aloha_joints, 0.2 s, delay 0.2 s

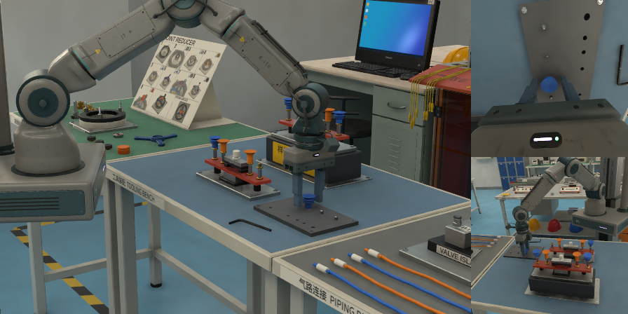R joints -8 53 -25 84 26 49 35, 646 -89 31, 0 -1 -100, -88 -48 0, 48. Torso joints 505. Base. Camera 357 -1750 591, 7 96 -27, 100 -8 0
[-0.131, 0.920, -0.441, 1.472, 0.456, 0.852, 0.609, 0.43, 0.505, 0.000, 0.000, 0.000]

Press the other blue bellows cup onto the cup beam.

[-0.131, 0.920, -0.439, 1.472, 0.455, 0.851, 0.604, 0.00, 0.505, 0.000, 0.000, 0.000]
